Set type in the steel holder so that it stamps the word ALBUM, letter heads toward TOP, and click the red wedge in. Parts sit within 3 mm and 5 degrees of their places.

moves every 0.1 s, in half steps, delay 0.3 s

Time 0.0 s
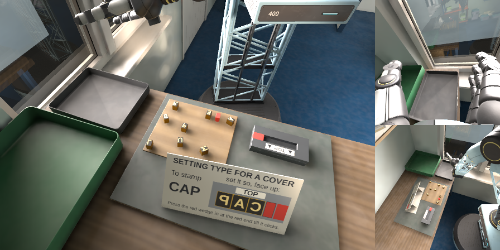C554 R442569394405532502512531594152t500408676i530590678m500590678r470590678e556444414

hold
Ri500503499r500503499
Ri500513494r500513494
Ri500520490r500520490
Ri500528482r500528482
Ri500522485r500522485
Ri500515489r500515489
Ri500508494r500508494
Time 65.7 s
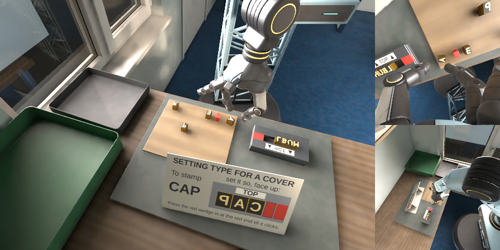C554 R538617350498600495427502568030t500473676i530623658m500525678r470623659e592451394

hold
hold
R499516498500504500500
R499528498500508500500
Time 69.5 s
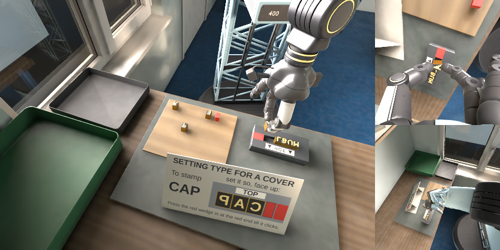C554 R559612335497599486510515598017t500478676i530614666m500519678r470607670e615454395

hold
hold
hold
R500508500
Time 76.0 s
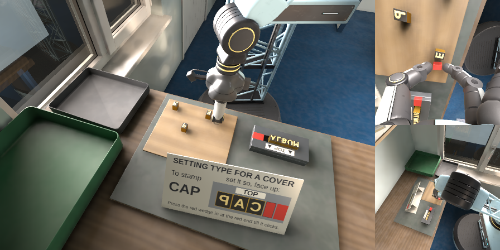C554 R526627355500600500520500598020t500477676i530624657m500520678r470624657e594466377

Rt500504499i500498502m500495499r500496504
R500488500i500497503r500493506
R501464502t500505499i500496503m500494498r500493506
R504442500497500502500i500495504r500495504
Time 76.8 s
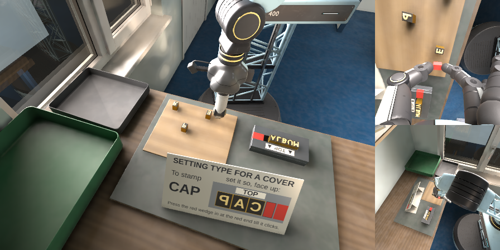C554 R526618355499600498520502598016t500479676i530616664m500518678r470616665e596462381

R539482480476504510500i500500499r500495503
R542490476476502508500i500500499
R554494469483504503500i500499501r500497502
R577500454492504495500i500494504r500496502
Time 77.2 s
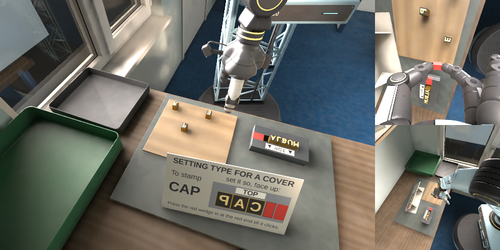C554 R533609351490597480522522595016t500479676i530612668m500518678r470614666e597449398

R591508441503504489500
R571512451511504488500i500499500
R544512468519502488500i500500499
R534514474523502491500i500499500
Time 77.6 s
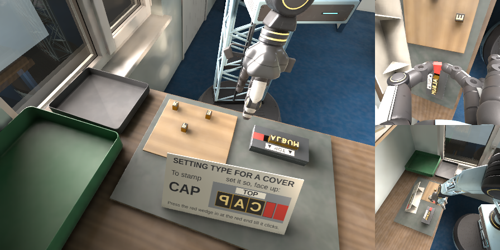C554 R547609343490595471524531592016t500479676i530609669m500518678r470608670e596444406

R531518474527502490500
R528522478528502492500
R518524484523502495500
R511522491517502497500
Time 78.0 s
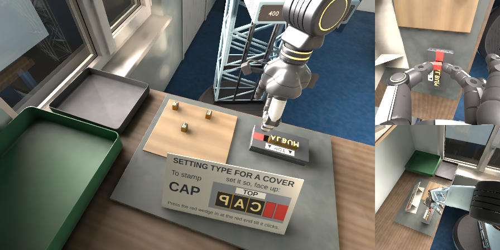C554 R557612336496599485528516595016t500479676i530607670m500518678r470606671e612452396

R505512497
hold
hold
R500500500
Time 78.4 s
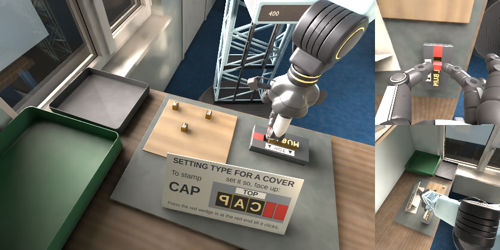C554 R560616333500600500530500595016t500479676i530606670m500518678r470606671e622463386

hold
R500508500
R499518498
R499522498
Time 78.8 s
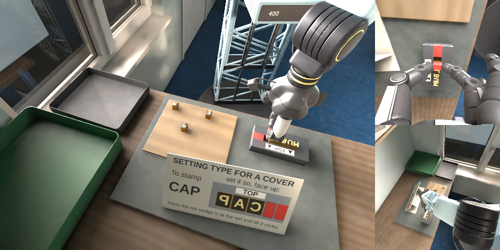C554 R560616333500600500530500595016t500479676i530606670m500518678r470606671e622464385

R500520500
R501518502500498500500
R500518500
R499514498
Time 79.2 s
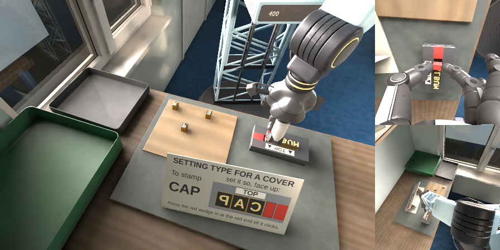C554 R560620333500600500530500595016t500479676i530606670m500518678r470606671e621465383

R500510500
hold
hold
R500502500
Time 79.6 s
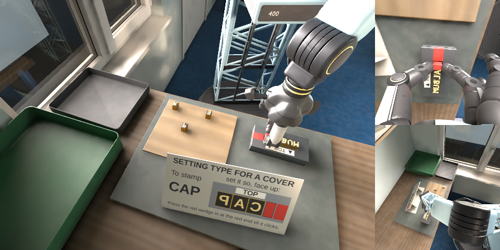C554 R560623333500600500529500596016t500479676i530606670m500518678r470606671e621467381

hold
Rt500503499
Rt500501499m500497499
Rt500499500m500501500
hold
Rt500499500m500501500
Rt500498500m500501500
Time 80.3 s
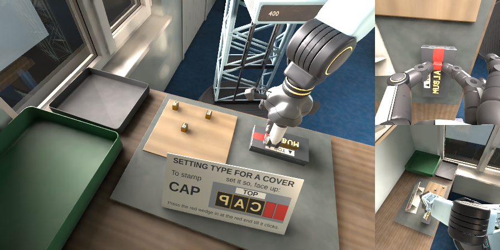C554 R560623333500600500529500596017t500479676i530606670m500519678r470606671e620467381

Rt500497500m500502500
Rt500495500m500504500
Rt500495500m500505500
Rt500495501
Rt500496501
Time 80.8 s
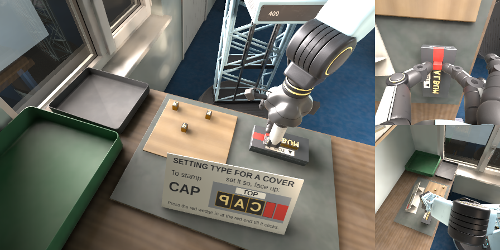C554 R560623333500600500529500596020t500477675i530606670m500520678r470606671e621467381

R498494501m500502500
R498484501500502500500t500499500i500518487m500499500r500519487
R498478501t500509497i500514490m500486496r500515490
R498480501t500501500i500514490m500501500r500514490
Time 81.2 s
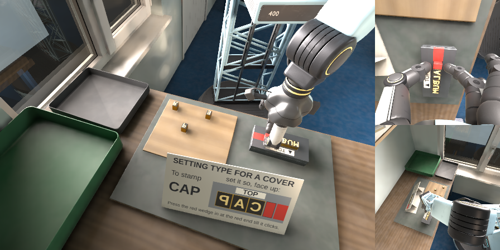C554 R560623333500600500529500596028t500474676i530606670m500524678r470606671e620467381

R498490501t500503500i500507494m500499501r500507494
Rt500502501i500505496m500501502r500504496
R500500500
Rt500504500m500495500
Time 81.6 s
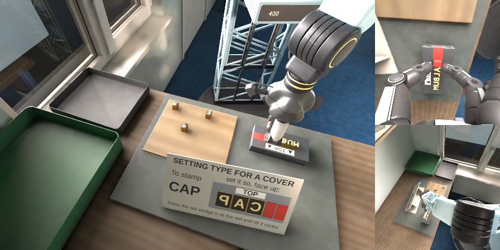C554 R560619333500600500530500595020t500476675i530621660m500519676r470621660e621465383

Rt500504500m500495500
Rt500504500m500495500
Rt500504500m500495500
Rt500504500m500495500
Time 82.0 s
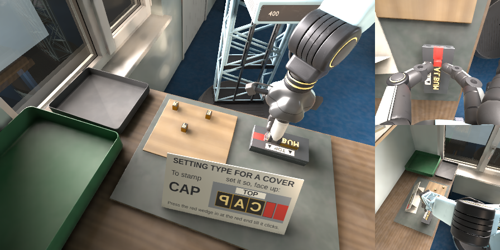C554 R560619333500600500530500595016t500479676i530625657m500518678r470624657e621465383

Rt500504500m500495500
Rt500504500m500495500
Rt500504500m500495500
Rt500504500
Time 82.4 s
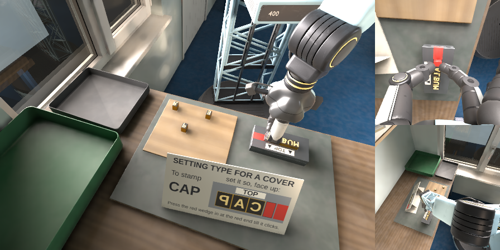C554 R560619333500600500530500595006t500483676i530625657m500512678r470625657e621465383

Rt500504500
R500504500t500504500
R500508500t500506497i500496503m500488494r500497503
R500512500t500506497i500493506m500488495r500493506
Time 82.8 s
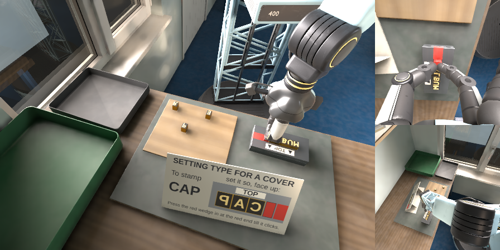C554 R560619333500600500530500595000t500487676i530625657m500508679r470625657e621465383

R500514500t500502499i500493506m500494498r500493506
R500514500i500492506r500492506
R499518498t500502499i500492506m500496499r500492506
R499520498t500502499i500493505r500492505
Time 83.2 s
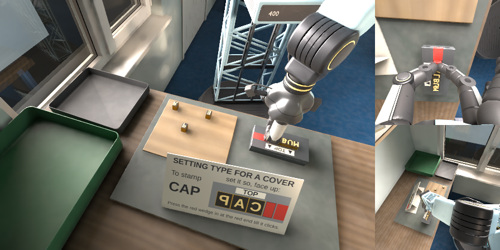C554 R560621334500600500530500595000t500488675i530621660m500507677r470621660e621466383

R499524498t500502499i500495504
R499524498t500503499i500498502m500495500r500498502
Rt500512495m500482493
Rt500521490i500498501m500470484r500497502
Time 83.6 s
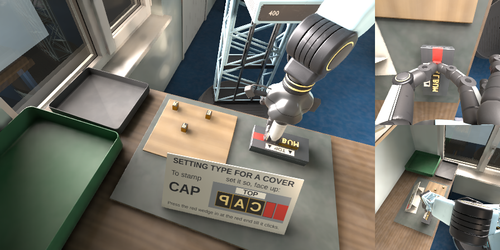C554 R560621334500600500530500595000t500488676i530612667m500506676r470611667e620466382

Rt500523488i500497502m500466481r500494504
Rt500523488i500496502m500466481r500494504
R500512496t500519491i500501500m500471485r500500501
R500500496t500509496i500508494m500486495r500509494
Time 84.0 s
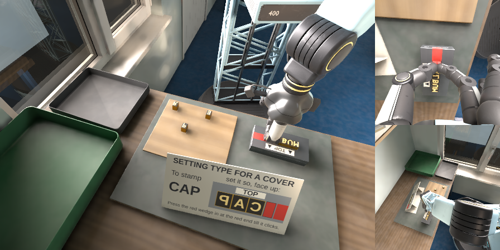C554 R560622334500600500530500595000t500489675i530610669m500506675r470609669e620466382

R501492497t500496500i500514490m500505501r500512491
R502490499t500490501i500509493m500513502r500510492
R502490499t500487501i500509493m500516501r500509493
Rt500488501m500514501r500507494
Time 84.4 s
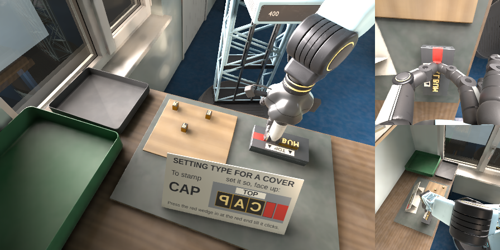C554 R560621333500600500530500595000t500489675i530613667m500507677r470611668e621466382

R500506500i500505496r500506495
R500516500i500504496r500506495
R500520500t500498500r500506495
R500516500i500502498
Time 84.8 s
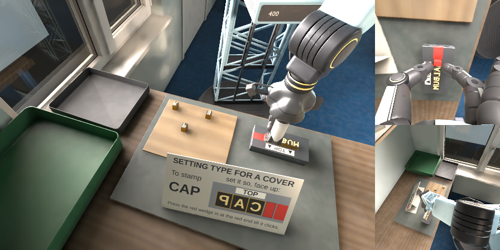C554 R560620333500600500530500595021t500477676i530621661m500522678r470618663e621465383

R500508500
hold
Rt500501500
R498502501t500504500m500497500
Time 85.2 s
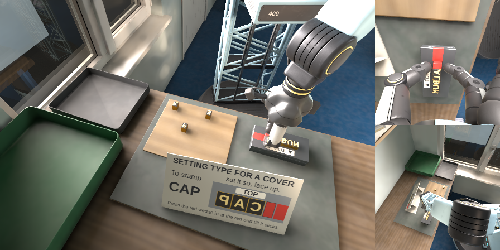C554 R560623333500600500530500595026t500474676i530624657m500524678r470624658e621467381

Rt500505500m500496500
hold
Rm500496500
Rt500503499i500498502m500496499r500499501
Rt500504499i500493506m500495498r500496504
Rm500495498r500493506
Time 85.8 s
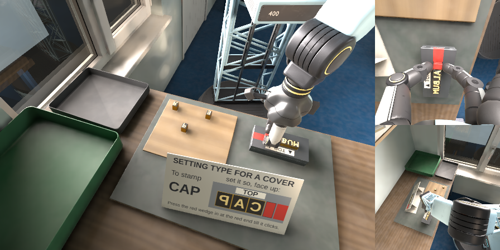C554 R560623333500600500530500595020t500478676i530625657m500521678r470624657e620467381

Ri500492506r500493506
R500498500i500492506r500494505
R500492500i500492506r500496503
R500492500i500492505r500497502
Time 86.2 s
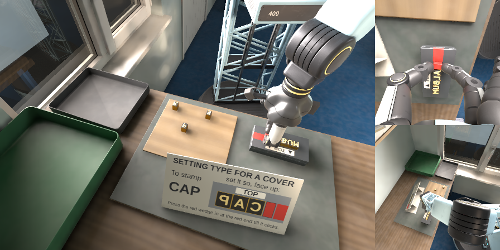C554 R560623333500600500530500595016t500480675i530619662m500519677r470620661e620467381

Ri500494504
Rm500498500r500497502
Rt500502500i500497502m500498500r500496503
Rr500496503
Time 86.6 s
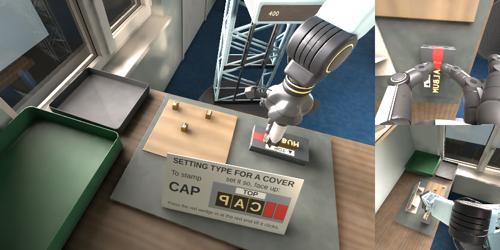C554 R560622333500600500530500595011t500481675i530609669m500516676r470614666e620467382

R500498500t500500499i500501499m500499500r500499500
Rt500495500i500510493m500505501r500507495
R500488500t500491501i500516489m500509502r500511491
R500476500t500497501i500515489m500504501r500513490
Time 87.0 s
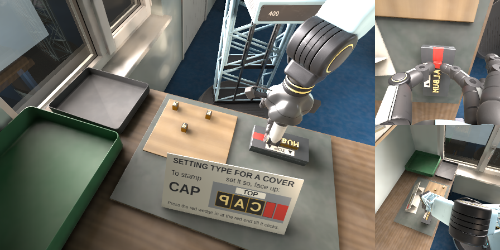C554 R560622333500600500530500595009t500482675i530606671m500515677r470611668e621467382

R502454503494500501500t500496501i500510492m500504501r500506495e508470535
R503434508488500503500t500495500i500504496m500505500e505448561
R502420515480500503500t500491500i500504496m500509500r500504496e510438581
R503416520477500505500t500488500m500511500e513436593
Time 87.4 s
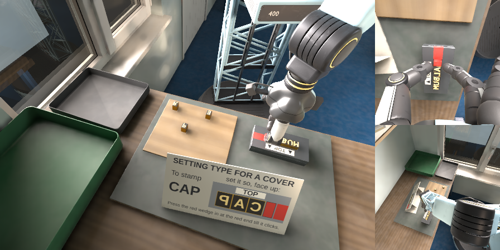C554 R560619333500600499530501595021t500477676i530622660m500521678r470619662e621465383

R507418522475500506500t500488500i500505496m500512500e501430603
R507424526475500506500t500487500m500512500r500504496
R506432532477500505500i500503497m500509500r500503497
R506446532482500504500
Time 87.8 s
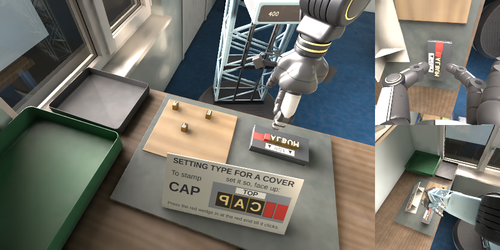C554 R561602336497599485530515594038t500468676i530622660m500530678r470621660e623453399

R507458531486502504500
R504476521490502504500
R503490508r500503497
R500500500
